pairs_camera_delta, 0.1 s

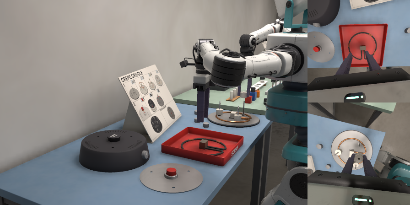R 447 -43 1655, 0 97 24, 90 11 -43, 33. L 185 53 1258, 0 97 25, 39 -23 89, 52. Base. Camera 502, 0 -97 -25

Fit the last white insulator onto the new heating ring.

R: position x=+14 y=+1 z=+35 rotation rx=+0.5 ry=+0.2 rz=-0.2 grip=-32 | L: position x=+0 y=+0 z=+0 rotation rx=-0.1 ry=+0.0 rz=+0.0 | base forward=+0 left=+0 turn_left=+0.0
